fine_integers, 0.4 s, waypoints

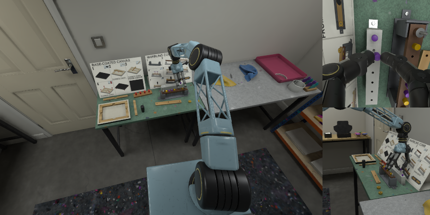R 936 -88 113, -7 -18 -98, -99 -8 9, 8, tips 0 -15 176, 30 107 171, 0 17 178, -30 100 173. Camera 14 193 955, 60 -8 -80, -14 -99 0
93646,-8804,11297,21844,-19902,1057,833,0,-1471,17575,3034,10742,17065,0,1692,17800,-3034,9987,17338

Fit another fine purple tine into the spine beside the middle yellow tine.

90315,-7432,15429,21832,-19888,1006,0,0,-921,17362,3034,11116,16791,0,976,17525,-3034,9989,17328
